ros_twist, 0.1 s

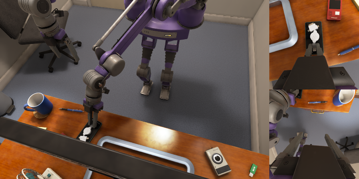R 528 -286 253, 0 0 -100, 0 -100 0, 80. L 718 -152 25, 50 -8 -86, -18 -98 -1, 15. Camera 902 181 770, -48 -22 -85, -30 95 -8

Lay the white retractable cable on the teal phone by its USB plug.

right_twist: {linear: {x: 0.000, y: 0.000, z: 0.000}, angular: {x: 0.00, y: 0.00, z: 0.00}}
right_gripper: {position: 0.080}
left_twist: {linear: {x: 0.000, y: 0.000, z: 0.000}, angular: {x: 0.00, y: 0.00, z: 0.00}}
left_gripper: {position: 0.000}
